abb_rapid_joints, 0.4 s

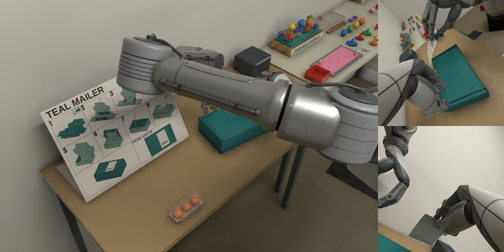R joints 22 27 -69 108 -64 -77 92, 566 -53 182, 84 -3 -55, 55 -2 84, 0, tips 17 44 134, 25 55 135, 6 58 135, -11 52 131. L joints 83 51 -99 104 100 -33 -24, 613 115 134, -1 11 -99, -11 99 11, 20, tips 16 -33 134, 25 -69 135, 6 -68 135, -11 -70 131. Torso joints 804. Base. Camera -121 698 916, 61 -41 -68, -56 -83 0
T_ROB_R: MoveAbsJ [22.4,27.3,-68.9,108.1,-64.5,-76.8,92.0], vmax, fine, tool0;
T_ROB_R: g_MoveTo 0.0;
T_ROB_R: Set_thumb [17.5,44.0,133.9];
T_ROB_R: Set_index [25.2,55.3,135.3];
T_ROB_R: Set_middle [6.2,57.5,134.7];
T_ROB_R: Set_ring [-11.4,52.0,130.6];
T_ROB_L: MoveAbsJ [82.6,51.5,-99.5,103.5,100.3,-33.2,-24.1], vmax, fine, tool0;
T_ROB_L: g_MoveTo 19.6;
T_ROB_L: Set_thumb [15.7,-32.9,134.0];
T_ROB_L: Set_index [24.9,-69.0,135.5];
T_ROB_L: Set_middle [6.5,-68.4,135.2];
T_ROB_L: Set_ring [-11.4,-69.6,131.2];
Set_torso [804.2];
Set_base [0.0,0.0,0.0];

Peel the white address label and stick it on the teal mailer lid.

T_ROB_R: MoveAbsJ [24.9,20.2,-69.9,102.4,-64.4,-78.0,90.6], vmax, fine, tool0;
T_ROB_R: Set_thumb [14.5,55.0,129.9];
T_ROB_R: Set_index [22.9,48.1,132.2];
T_ROB_R: Set_middle [6.0,53.9,132.9];
T_ROB_R: Set_ring [-11.4,51.9,130.6];
T_ROB_L: MoveAbsJ [82.7,51.5,-99.6,103.7,100.2,-33.2,-23.9], vmax, fine, tool0;
T_ROB_L: g_MoveTo 19.7;
T_ROB_L: Set_thumb [15.5,-33.1,134.0];
T_ROB_L: Set_index [24.9,-69.0,134.8];
T_ROB_L: Set_middle [6.5,-68.6,135.2];
